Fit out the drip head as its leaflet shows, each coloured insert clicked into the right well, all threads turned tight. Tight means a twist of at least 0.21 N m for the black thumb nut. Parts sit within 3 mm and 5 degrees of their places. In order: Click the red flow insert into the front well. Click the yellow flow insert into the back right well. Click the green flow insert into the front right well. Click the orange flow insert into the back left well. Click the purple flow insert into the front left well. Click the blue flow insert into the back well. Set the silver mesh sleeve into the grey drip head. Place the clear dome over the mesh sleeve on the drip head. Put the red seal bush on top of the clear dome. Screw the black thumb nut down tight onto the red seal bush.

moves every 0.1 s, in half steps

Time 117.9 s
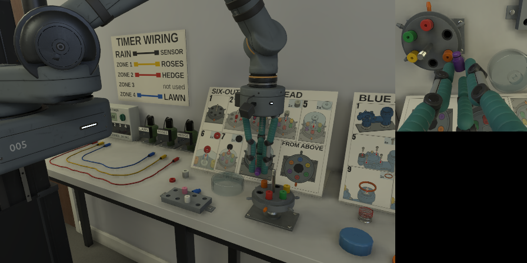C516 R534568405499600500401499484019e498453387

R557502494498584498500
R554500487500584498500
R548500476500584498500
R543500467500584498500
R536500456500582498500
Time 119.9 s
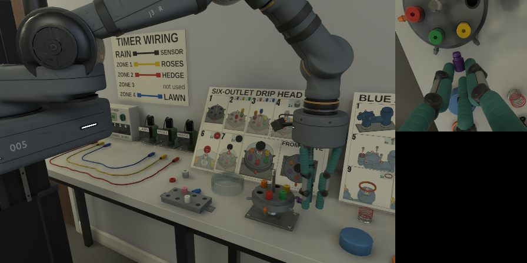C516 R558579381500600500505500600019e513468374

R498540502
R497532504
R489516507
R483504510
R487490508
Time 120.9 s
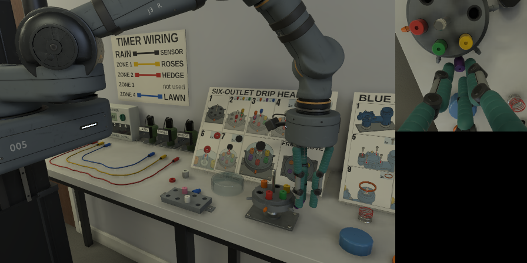C516 R555578383500600500505500600019e511466375

R496478501
R496482503
R496482503
R498474502
R496462499500506502500
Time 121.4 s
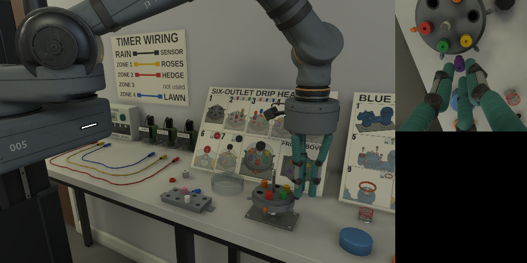C516 R554571383500600500505500600019e509462375

R493454495500516502500
R484466486499538506500
R475484476499560508500
R469496474497572508500
R463500477497578510500
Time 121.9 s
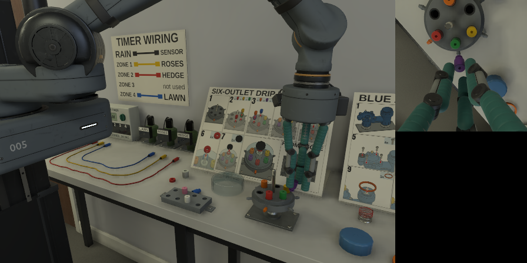C516 R548565378495600501551502586019e506456372

R460500483495580509500
R455500488493582509500
R456500498490580511500
R457500504490580511500
R456500510488582511500
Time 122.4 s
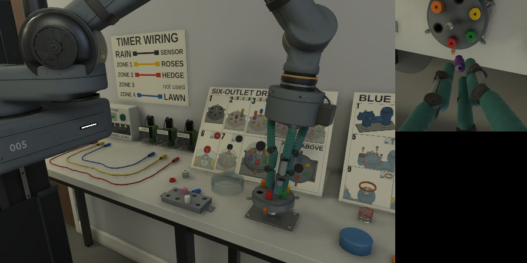C516 R536565377486599501596513525019e504452371

R458498515487582510500
R463498523485580510500
R468498528485580510500
R474500531485576510500
R482502530485570510500
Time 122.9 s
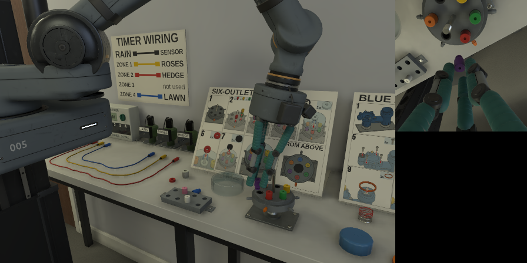C516 R527565384478597501585520452019e503450377

R495504526485560508500
R507506521487550506500
R511508520487546504500
R512508518487544504500
R510506517489538505500
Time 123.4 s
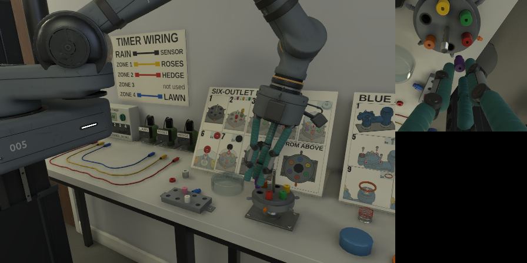C516 R529567390472596501553516417019e507455382

R508504513492530503500
R505502507496516501500
hold
hold
R505508507499500494500
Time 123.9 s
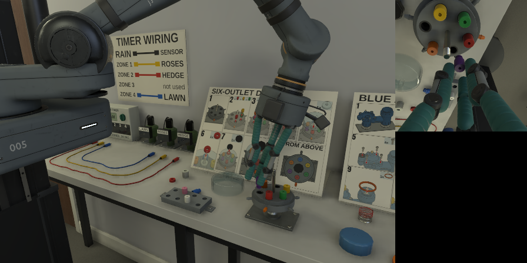C516 R530567391472596501544514411019e508457383

R506514515499500490500
R502516512
R501514504
R502514498
R500512498
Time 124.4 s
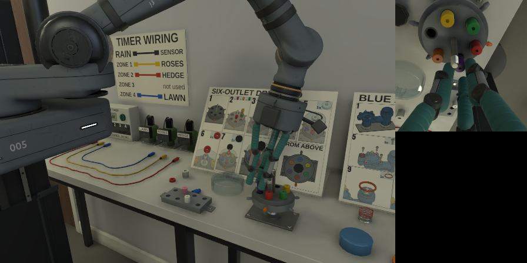C516 R531571393475597501545512411019e508458385

R500512500
R500510500
R500506500
hold
hold
R500500500500500500490
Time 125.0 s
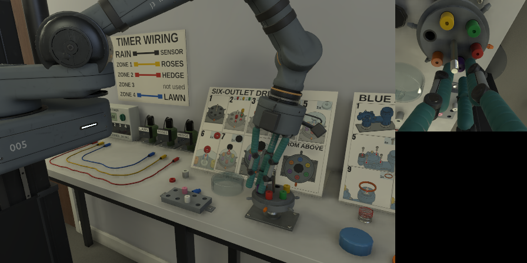C516 R531573393475597501545512411019e509459385

hold
hold
hold
hold
hold
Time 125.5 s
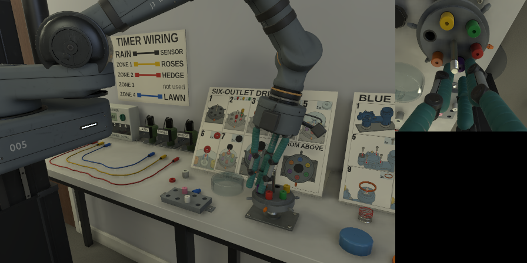C516 R531573393475597501545512411018e509459385

hold
R500510500
R500518500
R500522500
R500526500500500500500
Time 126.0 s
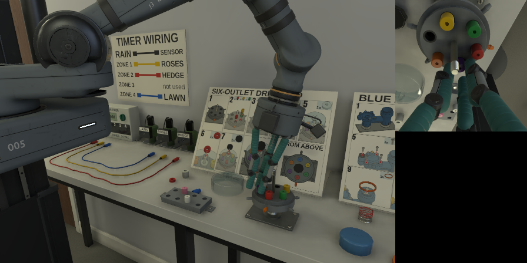C516 R531574393476597501544512411017e509460385

R500528500
hold
hold
R502512500500500500500
R502500498
R502498498
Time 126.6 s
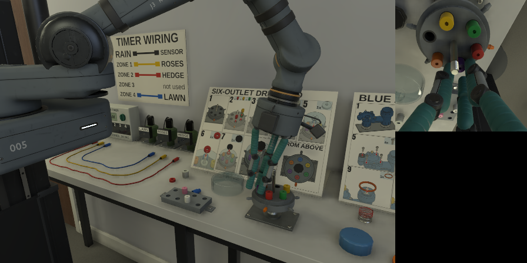C516 R531574393476597501544512411017e509459385

R502498498500500498500
hold
hold
R502500498500500498510
R502500498500500498506
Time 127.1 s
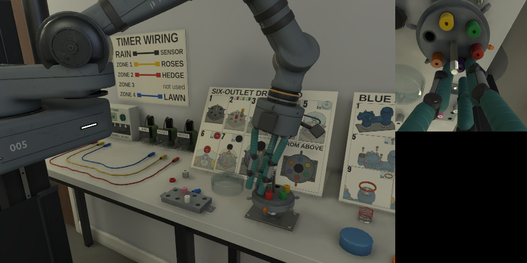C516 R531574393477597501544511411022e509459385

hold
R502502500
hold
hold
hold
hold
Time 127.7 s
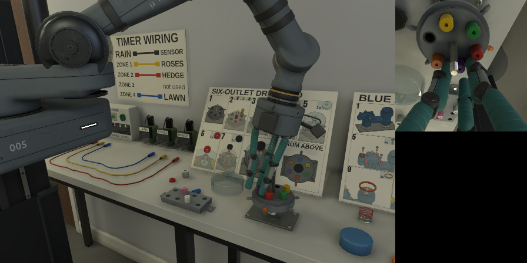C516 R531574393477597501544511411023e509459385

R500484500
R500468502500496498504
R489470509503484496500
R477482519506470497500
R465500532511452495500
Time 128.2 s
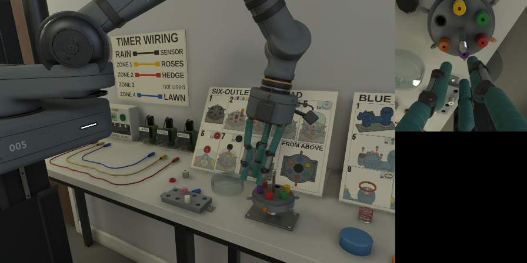C516 R528568396480598501558513420027e505453386

R458512541513438492500
R451516546512432489500
R449516546511430491500
R449516546511430491500
R450518544509430491500
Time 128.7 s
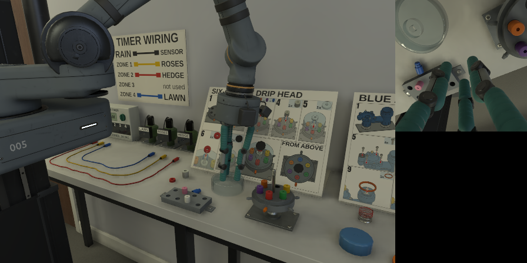C516 R515573408489599501596511474027e498448395

R452518544507430491500e471498534
R451518546507428491500e471500536
R450516542505430493500
R452518542503432492500
R458524541503440492500
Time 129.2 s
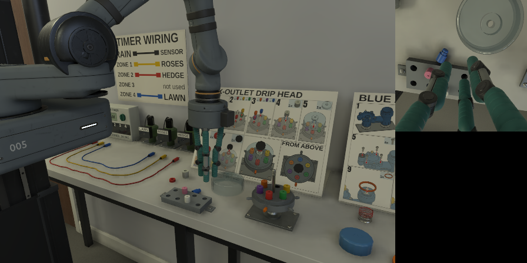C516 R501578420498600500592502540027e490448407

R463528533503450494500
R475528521501466496500
R486526512500480498500
R495516505500492500500
hold
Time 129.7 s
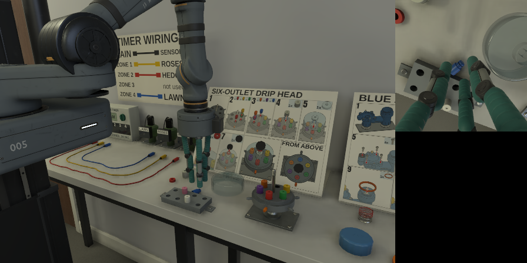C516 R497584425500600500580500560027e488453416

hold
hold
R500516500
R500530502
R500534502
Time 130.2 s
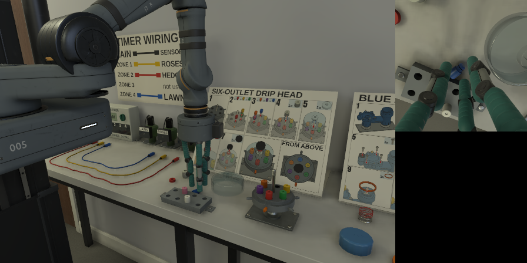C516 R497589425500600500580500560027e489456417

R502530500
R500518498
hold
hold
R500500500500500500490
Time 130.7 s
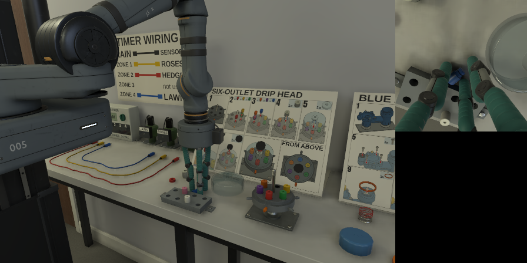C516 R497592425500600500580500559027e490460418

R500500500
hold
hold
hold
hold
R501498504500510500500
